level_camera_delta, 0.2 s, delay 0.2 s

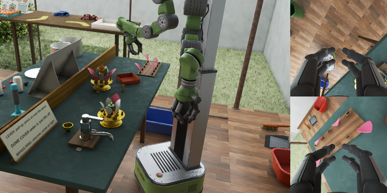R -13 659 2143, 52 85 -3, -68 39 -62, 16, tips 18 -16 146, 18 16 146, -18 17 147, -18 -16 146. L 197 587 1026, 0 100 0, -94 0 -34, 17, tips 18 16 146, 18 -16 146, -18 -16 147, -18 16 146. Base. Camera 796, 3 43 90, 100 -6 0

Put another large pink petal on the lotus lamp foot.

R539512524516532495501t500500500i500500500m500500500r500500500 L500500500500500500499t500499500i500500500m500500500r500500500 B500500500
